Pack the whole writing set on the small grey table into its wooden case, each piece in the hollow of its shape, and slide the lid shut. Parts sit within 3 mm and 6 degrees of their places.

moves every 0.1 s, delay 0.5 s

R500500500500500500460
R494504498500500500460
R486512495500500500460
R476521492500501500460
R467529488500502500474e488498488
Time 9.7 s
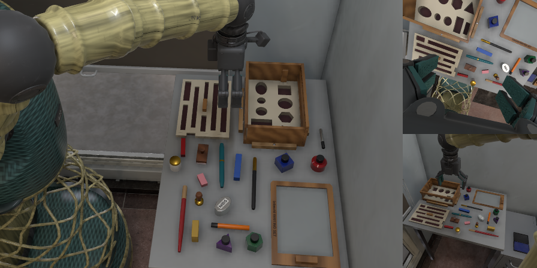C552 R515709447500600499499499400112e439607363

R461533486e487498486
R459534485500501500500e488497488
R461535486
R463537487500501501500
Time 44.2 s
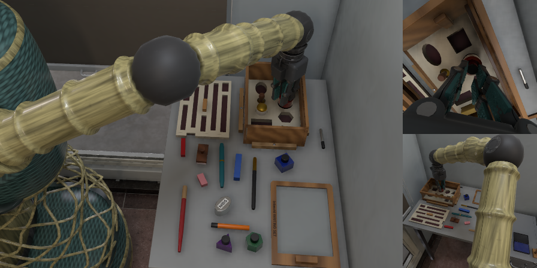C552 R555754483500600500565500424019e485647397

R500500501
hold
hold
R500500500500500500510
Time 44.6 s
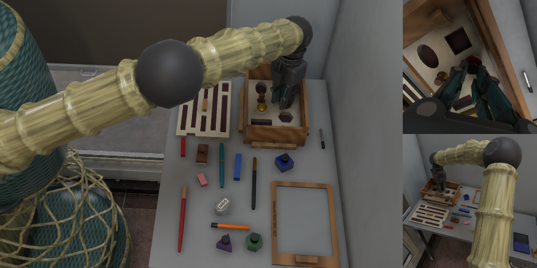C552 R555757482500600500566500424019e486648397

R500500500500500500504
hold
hold
hold
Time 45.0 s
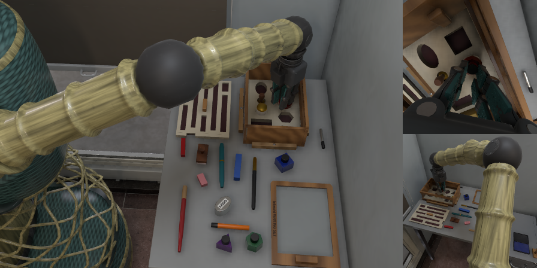C552 R555757483500600500566500424019e486648397

hold
R500491500
R499481498
R495469493
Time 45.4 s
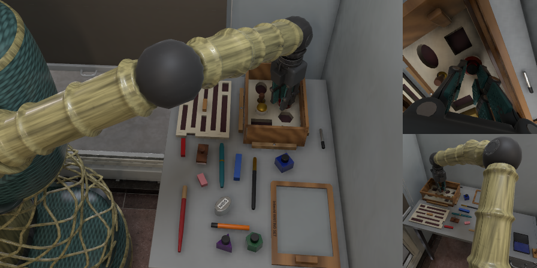C552 R555757483500600500566500424023e486649397

R491463486500499500521e486480482
R485469473e484480470
R478481462500499500500e482481461
R475492456500498500500
R473498455500498501500
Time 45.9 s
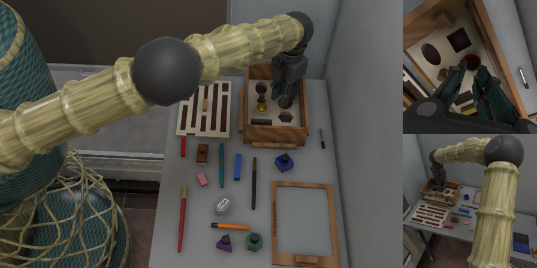C552 R554752482500600500565500424023e485646397

R473500454500498501500
R474500454500498501500e478491457
R473500454499498501500e478494456
R473500454499498501500e476495458
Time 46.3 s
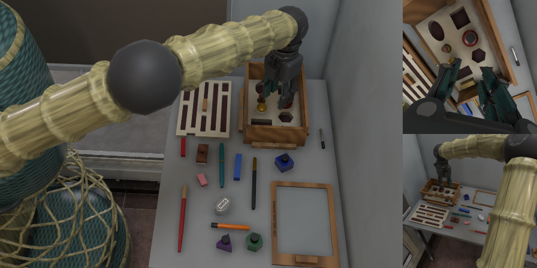C552 R547741469501600500567499426044e478637384

R474500454e474495459
R474500454500498500500e473497459
R473500454e471499459
R473501454499498501500e470502459
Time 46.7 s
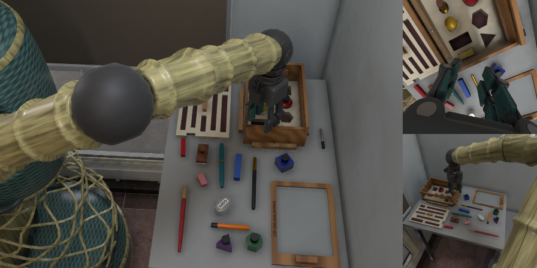C552 R536740448500600500569500428044e469631365

R474502455499498501500e470504461
R475505457499498501500e471506463
R479517463
R484528471499499500500
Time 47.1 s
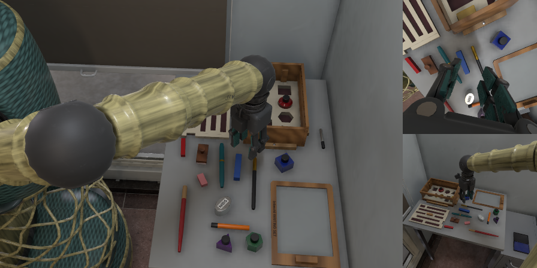C552 R524740425501600500571500430044e454629341

R491530484
R496524494
R499513499500500501500e506507498
hold
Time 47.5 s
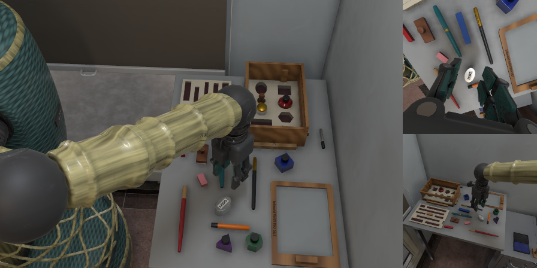C552 R514742408500600500573500432044e444631328

hold
hold
hold
R500500500
